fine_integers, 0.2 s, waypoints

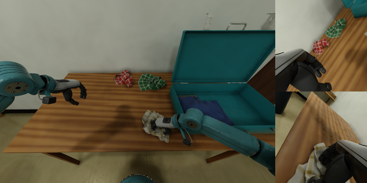R 390 -129 19, 1 1 -100, 42 91 1, 50, tips 15 15 124, 21 81 125, 4 80 125. L 447 270 232, 0 0 -100, -94 33 0, 26, tips 15 -26 124, 21 -67 125, 4 -68 125. Base. Head 0 46. Camera 157 0 582, 70 0 -72, 0 -100 0
38956,-12875,1934,6719,30643,103,5047,1480,1508,12394,2108,8107,12515,382,8003,12488,44722,26986,23213,-18179,25613,2,2600,1538,-2646,12426,2092,-6733,12538,411,-6758,12506,0,0,0,3,7970

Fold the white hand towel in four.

38908,-13027,1675,6726,30659,-36,4298,1477,1780,12393,2106,7612,12516,380,7568,12488,44737,26970,23210,-18179,25614,7,2574,1534,-2666,12423,2095,-6728,12540,409,-6829,12529,-3,-13,0,3,7957
